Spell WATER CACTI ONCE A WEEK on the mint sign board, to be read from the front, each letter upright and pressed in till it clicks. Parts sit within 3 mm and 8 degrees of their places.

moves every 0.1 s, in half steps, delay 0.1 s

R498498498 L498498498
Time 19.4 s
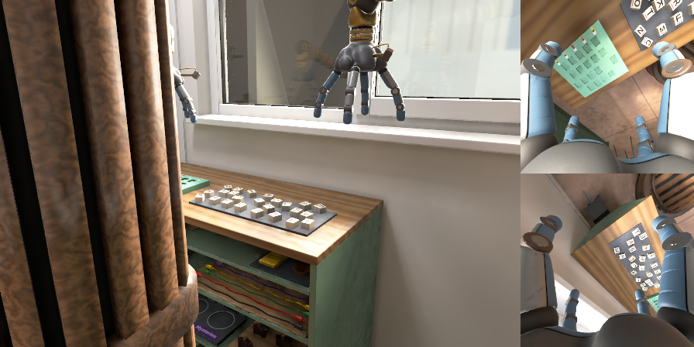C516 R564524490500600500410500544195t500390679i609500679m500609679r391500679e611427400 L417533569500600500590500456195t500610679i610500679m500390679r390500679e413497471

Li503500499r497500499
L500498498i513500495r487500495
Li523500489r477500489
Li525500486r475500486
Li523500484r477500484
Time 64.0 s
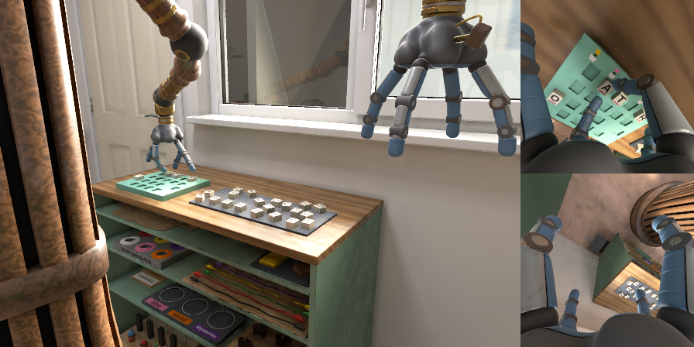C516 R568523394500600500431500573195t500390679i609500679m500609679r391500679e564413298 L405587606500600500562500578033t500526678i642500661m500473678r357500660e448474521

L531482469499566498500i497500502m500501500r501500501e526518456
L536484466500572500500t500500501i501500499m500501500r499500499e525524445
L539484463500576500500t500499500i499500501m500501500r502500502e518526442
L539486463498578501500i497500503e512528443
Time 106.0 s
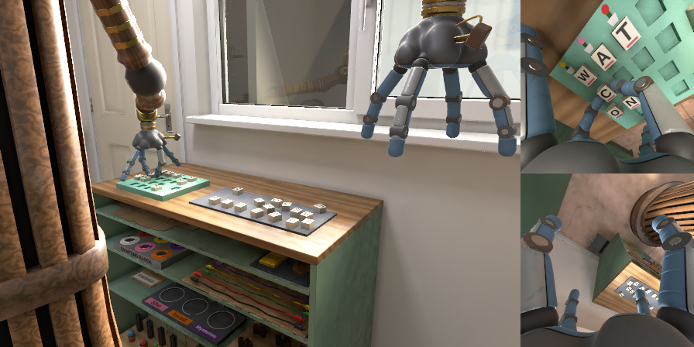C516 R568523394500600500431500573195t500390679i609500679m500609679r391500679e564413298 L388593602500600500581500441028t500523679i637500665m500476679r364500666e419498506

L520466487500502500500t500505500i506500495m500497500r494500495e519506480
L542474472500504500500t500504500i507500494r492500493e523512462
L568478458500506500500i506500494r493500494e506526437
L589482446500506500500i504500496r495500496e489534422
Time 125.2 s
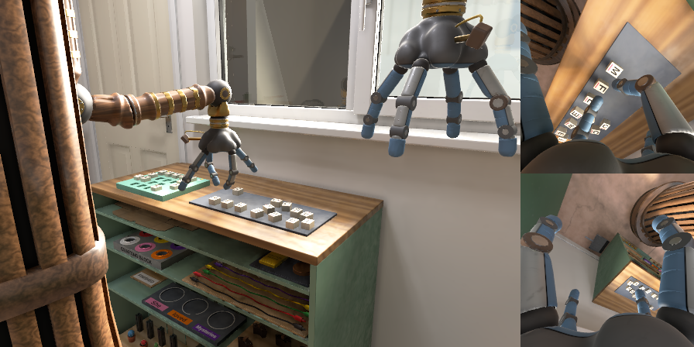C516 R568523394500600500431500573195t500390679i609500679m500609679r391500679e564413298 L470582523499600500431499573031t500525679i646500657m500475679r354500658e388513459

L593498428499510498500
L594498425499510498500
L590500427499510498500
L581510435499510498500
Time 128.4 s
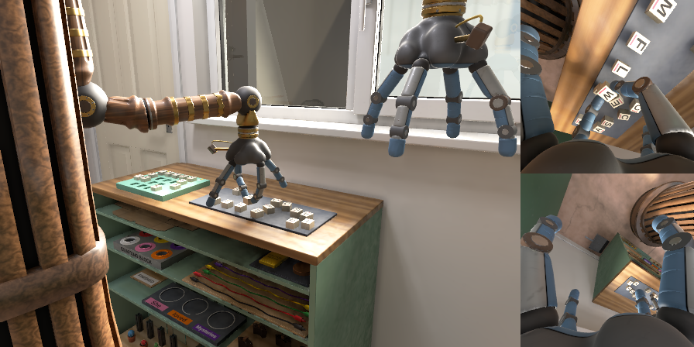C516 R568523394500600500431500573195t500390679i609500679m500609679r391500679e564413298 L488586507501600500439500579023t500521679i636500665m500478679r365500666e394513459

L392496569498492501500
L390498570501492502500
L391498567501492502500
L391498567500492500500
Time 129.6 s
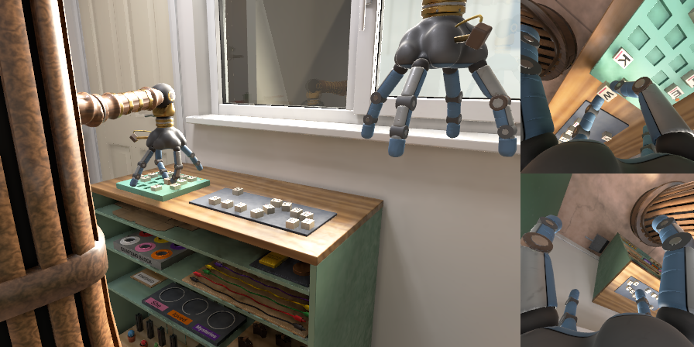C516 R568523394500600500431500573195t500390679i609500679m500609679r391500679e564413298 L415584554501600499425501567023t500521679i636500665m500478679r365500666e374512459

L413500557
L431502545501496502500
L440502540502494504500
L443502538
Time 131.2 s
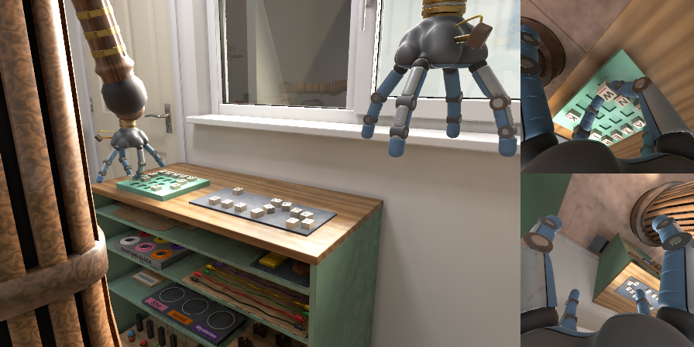C516 R568523394500600500431500573195t500390679i609500679m500609679r391500679e564413298 L377588578500600500420500559023t500521679i636500665m500478679r365500666e412509481

L499522498
L498520501500498500500
L498514501
L500510500
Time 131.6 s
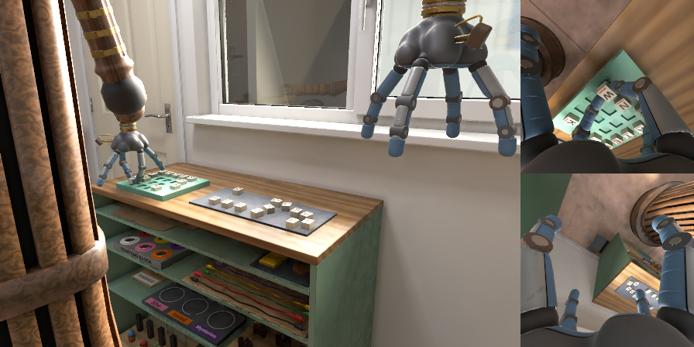C516 R568523394500600500431500573195t500390679i609500679m500609679r391500679e564413298 L377591578500600500419500559023t500521679i636500665m500478679r365500666e412509482

L497506499
L497504499
hold
hold
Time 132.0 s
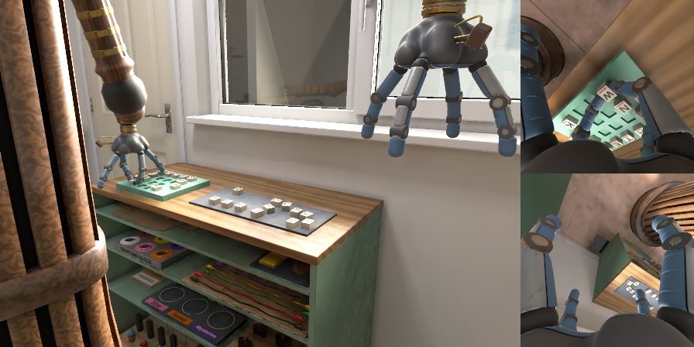C516 R568523394500600500431500573195t500390679i609500679m500609679r391500679e564413298 L377593578500600500419500559023t500521679i636500665m500478679r365500666e412509482

hold
Lt500499499m500502499
L497502499t500501500m500501500
Lm500499500
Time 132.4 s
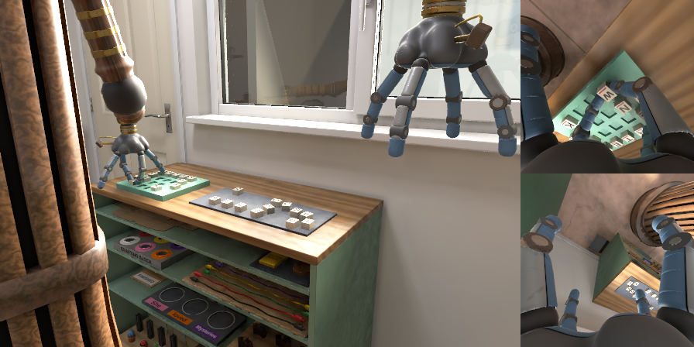C516 R568523394500600500431500573195t500390679i609500679m500609679r391500679e564413298 L377593578500600500419500559023t500521679i636500665m500478679r365500666e412509482

Lt500502500m500498500
Lt500502500m500497500
L497498499
L499482498m500497500
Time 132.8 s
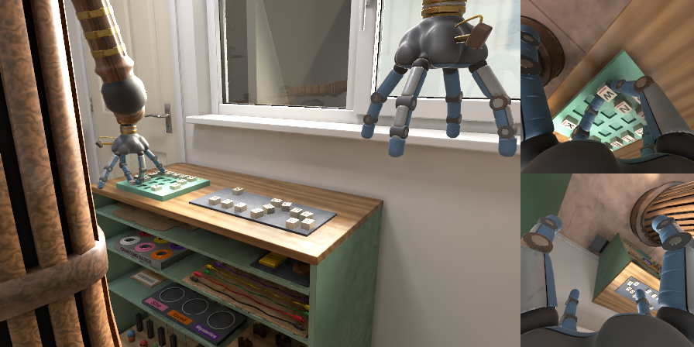C516 R568523394500600500431500573195t500390679i609500679m500609679r391500679e564413298 L377593578500600500419500559027t500523679i636500665m500477679r365500666e412509482

L504466498t500503500i504500497m500497500r496500497
L519464489500504500500t500504500i507500495m500496500r493500495
L539472479499506498500t500504500i508500494r492500494
L553480468499506498500i506500495r493500495e451516445
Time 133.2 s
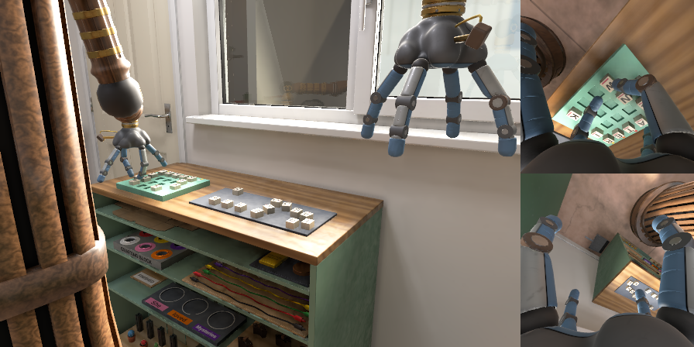C516 R568523394500600500431500573195t500390679i609500679m500609679r391500679e564413298 L380587577500600500420500560034t500527679i640500662m500473679r360500663e411510478

L564484462499506498500i504500497r496500496e423516440
L567486461499508498500r497500498
L574488457499508498500
L582490455498510496500
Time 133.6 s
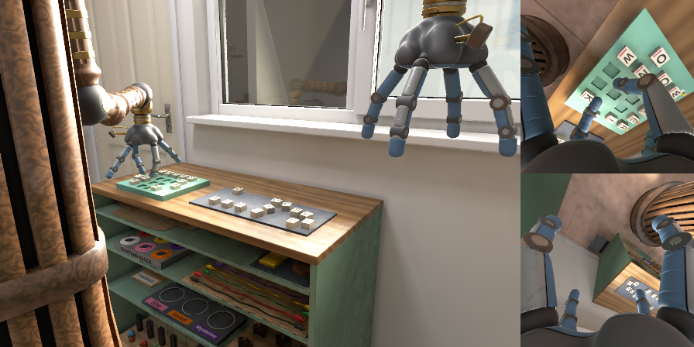C516 R568523394500600500431500573195t500390679i609500679m500609679r391500679e564413298 L395583569499600501423499564037t500528679i646500658m500472679r355500658e394513466

L593494449498510496500
L603498443498512496500
L608500438498512496500i500500499
L609500437498512496500
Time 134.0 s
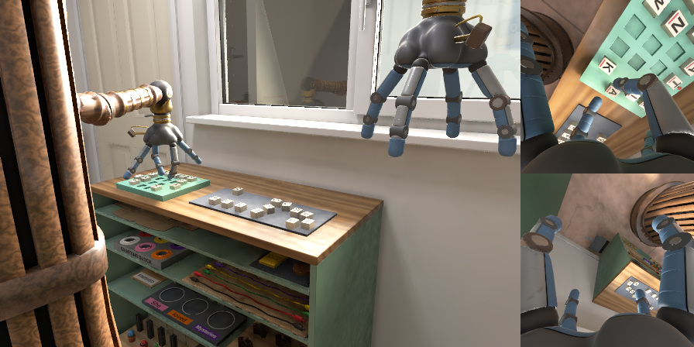C516 R568523394500600500431500573195t500390679i609500679m500609679r391500679e564413298 L417582557499600501429499570037t500528679i646500658m500472679r354500658e379512461

L609500440499512498500i501500499
L609500440499512498500i505500496
L609500440498512496500i505500496
L609498442498512496500i503500497
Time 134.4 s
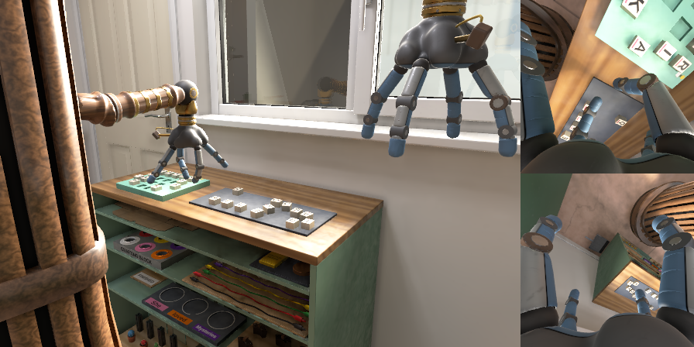C516 R568523394500600500431500573195t500390679i609500679m500609679r391500679e564413298 L441582543499600501436499577037t500528679i645500659m500472679r354500658e378512460

L609498442497512499500
L607498441497512499500
L607498441499512498500i503500497
L607498441501512497500
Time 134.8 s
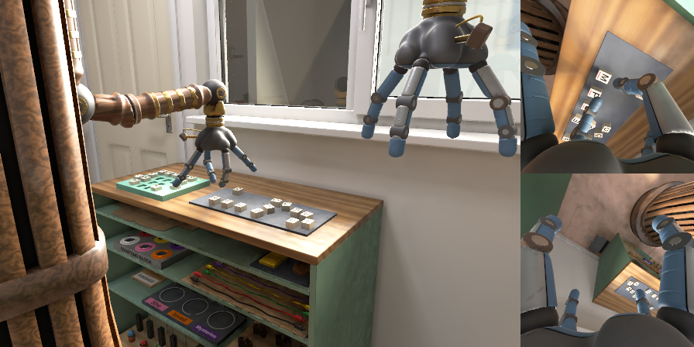C516 R569524394500600500431500573195t500390679i609500679m500609679r391500679e564413298 L466581530500600500443500582037t500528679i643500660m500472679r354500658e387513461

L607500441499512498500
L607506441500512500500
L600512445500512500500
L587516450499510498500
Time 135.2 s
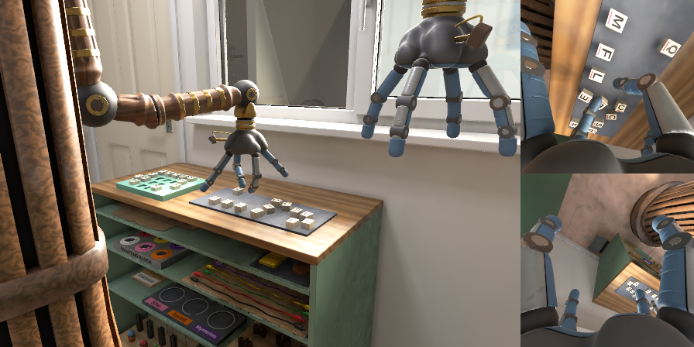C516 R568523394500600500431500573195t500390679i609500679m500609679r391500679e564413298 L491583517499600500451499587037t500528679i644500660m500472679r354500658e401513461

L566518461499508498500
L544520476
L522518486501502497500
L506514494501502497500
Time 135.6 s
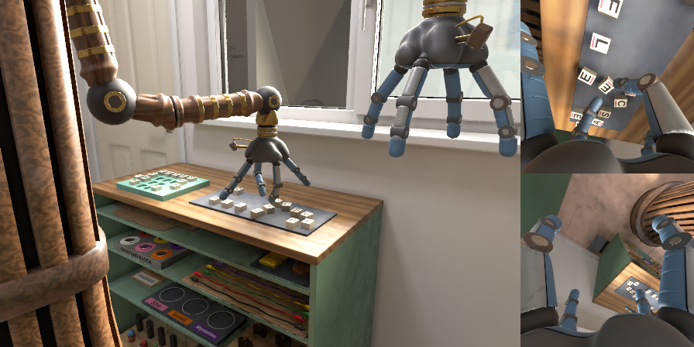C516 R569524394500600500431500573195t500390679i609500679m500609679r391500679e564413298 L505587509499600500455500589037t500528679i644500660m500472679r354500658e412512460

L498508501
L496502502
hold
hold
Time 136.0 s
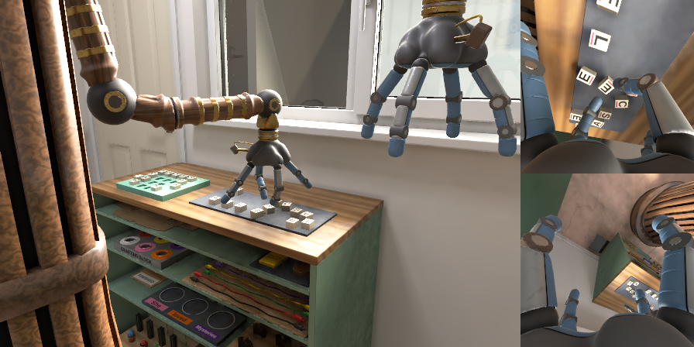C516 R568523394500600500431500573195t500390679i609500679m500609679r391500679e564413298 L505589509500600500456500590037t500528679i644500660m500472679r354500658e413512460

L497520499
L497536499
L497530499
L498516501t500497500i502500498m500503500
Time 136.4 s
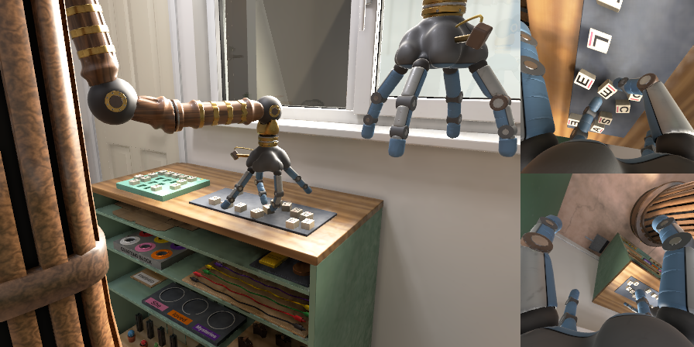C516 R568523394500600500431500573195t500390679i609500679m500609679r391500679e564413298 L505594509500600500456500590037t500528679i644500660m500472679r354500658e413512460

Lt500495500m500505500
Lt500495500m500505500
Lt500495500m500506500
Lt500499499m500503499
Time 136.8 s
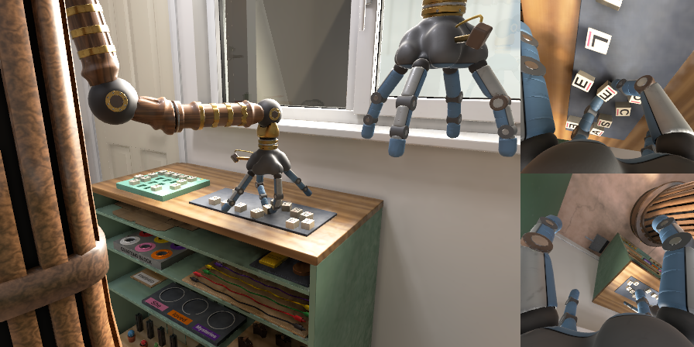C516 R568523394500600500431500573195t500390679i609500679m500609679r391500679e564413298 L505595509500600500456500590030t500524679i643500661m500475679r354500658e413512460

Lt500498498i501500499m500504497r503500503
L497496499i499500500m500504497r505500504
L497476499i499500501m500503498
L496458500
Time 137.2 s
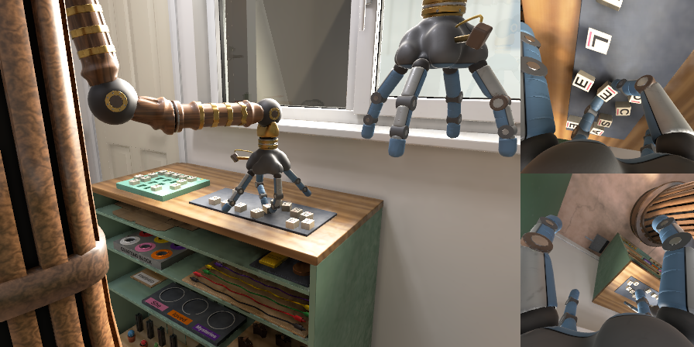C516 R568523394500600500431500573195t500390679i609500679m500609679r391500679e564413298 L505594509500600500456500590029t500524679i640500663m500476679r358500661e413512460

L485464506500494500500i502500499r505500504
L471478514500486500500
L450486525500474500500
L426488536498462501500i498500501
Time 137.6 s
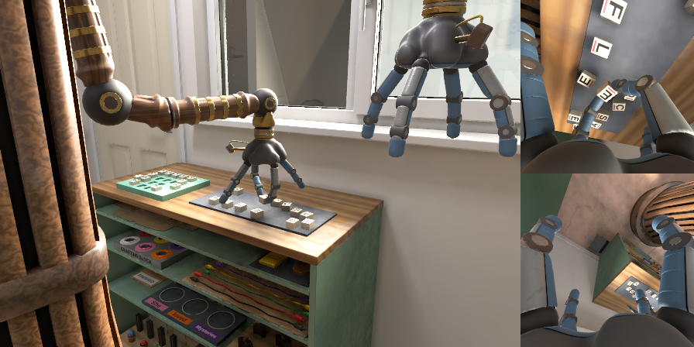C516 R569523394500600500431500573195t500390679i609500679m500609679r391500679e564413298 L501588511500600501449500586029t500524679i640500663m500476679r363500665e410512460

L407488547498452501500i497500502r501500501
L395492554500446500500i496500503
L389496555500442500500e431502504
L389496555500442500500r499500499
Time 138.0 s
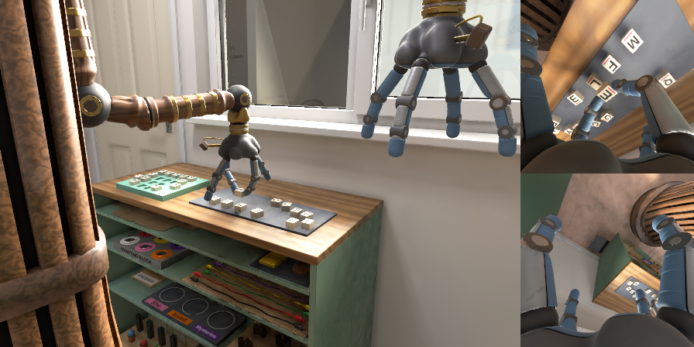C516 R568523394500600500431500573195t500390679i609500679m500609679r391500679e564413298 L480586522500600500420500560029t500524679i637500665m500476679r364500666e397513461

L389496555500442500500
L387498556498442501500
L389498555500442500500r501500500
L390496554500442500500
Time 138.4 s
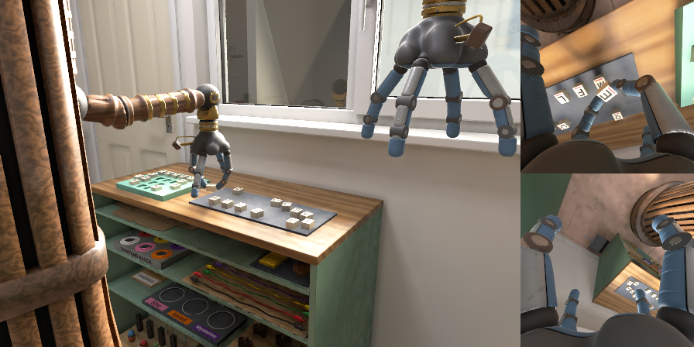C516 R568523394500600500431500573195t500390679i609500679m500609679r391500679e564413298 L455585534500600500402500518029t500524679i636500666m500476679r363500665e383513460

L389496555500444500500
L390498554500444500500
L389498555501442502500e494498497
L389496555501442502500e502500499
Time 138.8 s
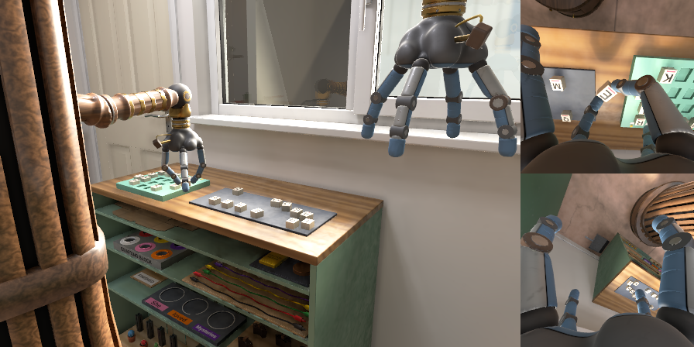C516 R568523394500600500431500573195t500390679i609500679m500609679r391500679e564413298 L431584547501600500404501474029t500524679i636500666m500476679r365500665e377512458

L389498555500442500500e514502501
L391500556500444500500e527504508
L404504549501450502500
L416508542502456504500
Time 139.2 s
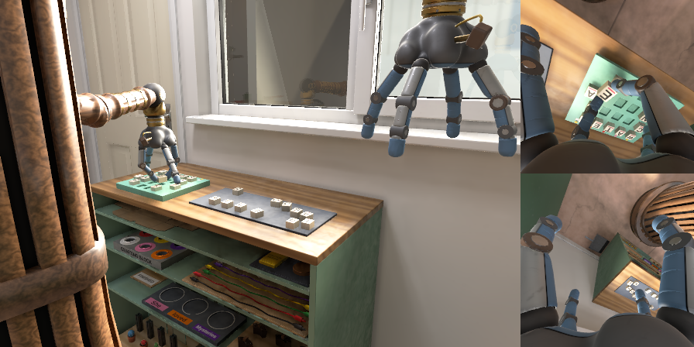C516 R568523394500600500431500573195t500390679i609500679m500609679r391500679e564413298 L407584559501600499424501435029t500524679i636500666m500476679r365500665e379512458

L437510530501468502500
L461510520501480502500
L481510511
L493510504501498502500
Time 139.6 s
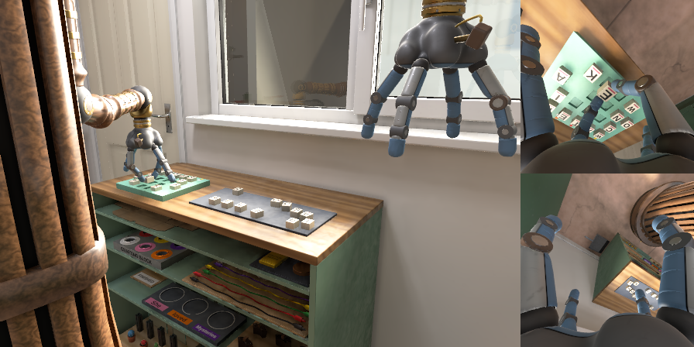C516 R568523394500600500431500573195t500390679i609500679m500609679r391500679e564413298 L395586565501600500441500419029t500524679i636500666m500476679r364500665e386513461

L500508500
hold
hold
hold
